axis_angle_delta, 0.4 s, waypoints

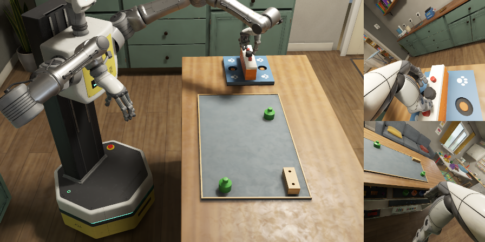R 379 -219 195, 0 0 -100, 98 -21 0, 104, tips 9 -10 133, 25 112 135, 7 113 135, -11 113 131. L 633 522 133, 0 0 -100, 91 -41 0, 43, tips 14 -21 134, 26 -80 135, 7 -80 135, -11 -43 72. Base. Camera 1110 -1109 1052, -36 68 -63, 89 45 -2

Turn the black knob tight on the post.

right position: 0.0 0.0 0.0; thumb: 0.0 0.0 0.0; index: 0.0 0.0 0.0; ring: 0.0 0.0 0.0
left position: -0.1 -0.1 -0.9; rotation: -0.21 0.49 -0.85 0.3; gripper: 3.2; thumb: 0.1 -0.8 0.0; index: 0.0 0.7 0.0; middle: 0.0 0.7 0.0; ring: 0.0 0.0 0.0
base: 0.0 0.0 0.0
